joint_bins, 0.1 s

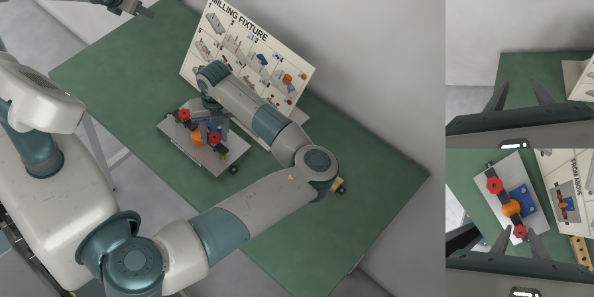R joints 82 8 -89 103 -99 92 33, 500 74 944, 0 0 -100, 88 -47 0, 46. L joints 106 85 -117 114 -128 54 59, 605 583 1003, 62 18 -77, 28 -96 0, 60. Torso joints 748. Camera 3 -549 2124, 35 41 -84, 78 -63 2

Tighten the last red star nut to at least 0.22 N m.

129 128 126 127 129 126 85 92 128 128 128 128 128 128 128 120 128
